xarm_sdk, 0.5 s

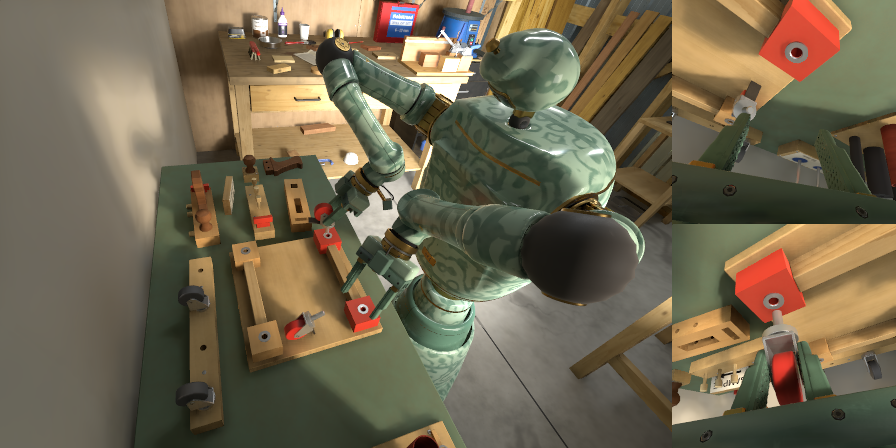R 408 -137 126, 57 -15 -81, 26 97 0, 29. L 432 124 134, 54 21 -81, -41 91 -3, 68. Base. Camera 664 425 671, -33 -66 -68, -93 36 11
right.set_servo_cartesian([408.5, -136.9, 126.0, 179.7, 35.9, 164.9])
right.set_gripper_position(221)
left.set_servo_cartesian([432.0, 123.6, 133.6, -177.6, 35.3, -154.6])
left.set_gripper_position(527)
base.move(0.0, 0.0, 0.0)

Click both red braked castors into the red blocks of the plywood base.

right.set_servo_cartesian([408.1, -136.8, 126.6, 179.7, 35.9, 164.9])
right.set_gripper_position(10)
left.set_servo_cartesian([450.6, 136.5, 138.6, -175.6, 34.0, -131.5])
base.move(-0.2, 0.1, 0.0)
